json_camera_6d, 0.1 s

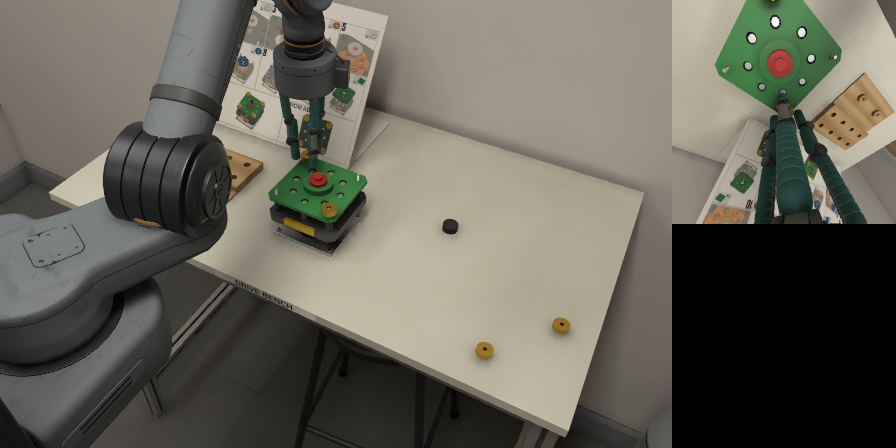R -49 -127 1108, 0 73 69, -62 54 -57, 31. Base. Camera 781, 0 -73 -69
{"arm": {"position": [-0.049, -0.127, 1.108], "rotation": [0.788, 0.423, -0.447, -0.615, 0.541, -0.573], "gripper": 0.031}, "base": [0.000, 0.000, 0.000]}

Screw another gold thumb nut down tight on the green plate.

{"arm": {"position": [-0.049, -0.127, 1.107], "rotation": [0.988, 0.107, -0.113, -0.155, 0.679, -0.718], "gripper": 0.031}, "base": [0.000, 0.000, 0.000]}
